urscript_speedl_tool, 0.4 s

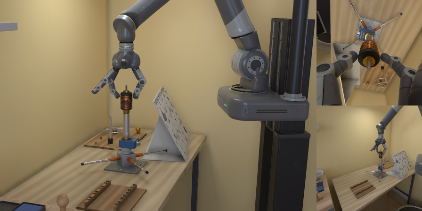R -124 341 1710, 0 100 0, -100 0 9, 52, tips 0 -39 176, 30 123 159, 0 36 178, -30 124 157. Base. Camera 656, 0 22 98, 100 -2 0

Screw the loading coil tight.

speedl(in_tool([0.004, 0.000, -0.002, -0.01, -0.01, -1.93]), a=5)
rq_move(168)
set_thumb([0.000, 0.000, 0.000])
set_index([0.000, 0.000, 0.000])
set_middle([0.000, 0.000, 0.000])
set_ring([0.000, 0.000, 0.000])
set_base([0.000, 0.000, 0.000])
